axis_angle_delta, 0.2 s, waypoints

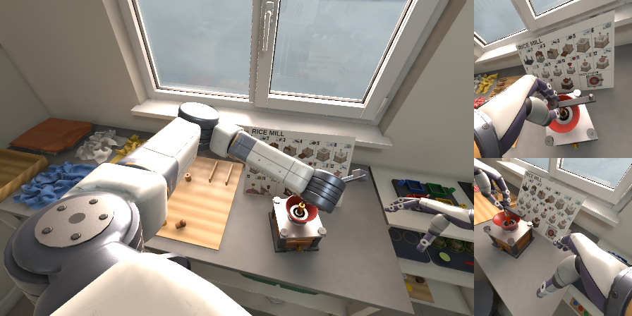R 632 -101 223, -34 26 -90, 61 79 0, 96, tips 15 -12 123, 21 106 124, 4 106 125, -13 107 122, -28 104 102. L 531 151 230, 21 -14 -97, -56 -83 0, 13, tips 15 -32 124, 24 -58 125, 6 -62 125, -10 -43 56, -22 -42 51. Base. Camera 111 56 755, 53 49 -69, 68 -74 0

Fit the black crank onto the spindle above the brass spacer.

right position: 0.0 0.0 0.1; rotation: -0.05 -0.59 -0.81 0.4; thumb: 0.0 0.0 0.0; index: 0.0 0.0 0.0; ring: 0.0 0.0 0.0; little: 0.0 0.0 0.0
left position: 0.0 0.0 -0.6; rotation: -0.29 0.30 -0.91 0.1; gripper: 0.0; thumb: 0.0 -1.9 -0.6; index: -0.1 0.6 -0.2; middle: -0.1 1.2 -0.5; ring: 0.0 0.0 0.0; little: 0.1 0.1 0.1
base: 0.0 0.0 0.0
